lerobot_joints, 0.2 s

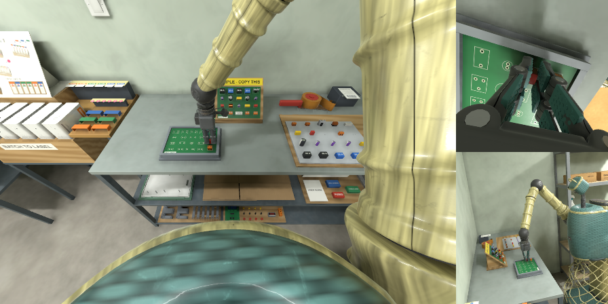R joints 142 -2 30 111 -29 -38 143, 640 36 51, 0 -1 -100, -100 7 0, 11. Torso joints 509. Base. Camera 128 -6 553, 65 -5 -76, -7 -100 0
{"j1.pos": 141.7, "j2.pos": -1.6, "j3.pos": 30.0, "j4.pos": 111.1, "j5.pos": -28.9, "j6.pos": -38.0, "j7.pos": 142.9, "grip.pos": 10, "t1.pos": 508.7, "forward.pos": 0.0, "left.pos": 0.0, "turn_left.pos": 0.0}

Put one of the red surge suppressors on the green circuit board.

{"j1.pos": 141.9, "j2.pos": -1.4, "j3.pos": 30.1, "j4.pos": 110.9, "j5.pos": -28.6, "j6.pos": -38.5, "j7.pos": 142.6, "grip.pos": 0, "t1.pos": 509.1, "forward.pos": 0.0, "left.pos": 0.0, "turn_left.pos": 0.0}
